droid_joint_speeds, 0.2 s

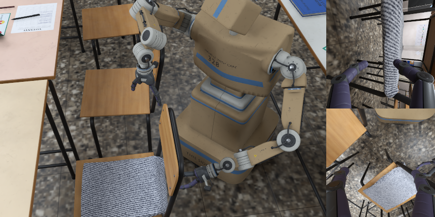R joints 145 12 -114 79 -84 40 61, 482 -183 710, 0 0 -100, 0 100 0, 126, tips 0 -74 146, 0 74 147. L joints 61 29 -83 73 7 -4 -123, 615 88 430, 70 -62 -36, 26 -26 93, 52, tips 0 34 146, 0 -34 146. Torso joints 119. Camera 1250 523 1800, -52 -41 -75, -61 79 -1

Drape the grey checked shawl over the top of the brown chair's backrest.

[0.00, 0.00, 0.00, 0.00, 0.00, 0.00, 0.00, 0.00, 0.000, 0.000, 0.000, 0.000, 0.000, 0.000, 0.09, -0.57, 0.04, -0.68, 0.03, -0.02, -0.02, 0.59, 0.000, 0.000, 0.000, 0.000, 0.000, 0.000, 0.000]
